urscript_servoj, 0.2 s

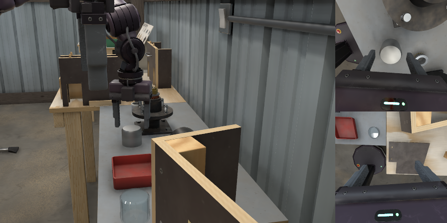R joints -5 135 21 118 -76 45 126, 390 -324 300, 0 0 -100, 14 -99 0, 110. L joints 113 25 -127 104 -59 14 -121, 465 118 61, 0 0 -100, 96 -29 0, 73. Torso joints 703. Base. Camera 414 -759 382, 16 94 -31, 99 -17 1
servoj([-0.0842, 2.3578, 0.3660, 2.0523, -1.3241, 0.7837, 2.2013]) # right
rq_move(0) # right
servoj([1.9695, 0.4430, -2.2146, 1.8165, -1.0357, 0.2361, -2.1189]) # left
rq_move(86) # left
set_torso([0.703])
set_base([0.000, 0.000, 0.0000])

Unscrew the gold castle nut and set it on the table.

servoj([-0.0860, 2.3589, 0.3672, 2.0512, -1.3233, 0.7839, 2.2020]) # right
servoj([2.0473, 0.4986, -2.2048, 1.8023, -1.0951, 0.3138, -2.1463]) # left
rq_move(160) # left
set_base([0.000, 0.000, 0.0003])
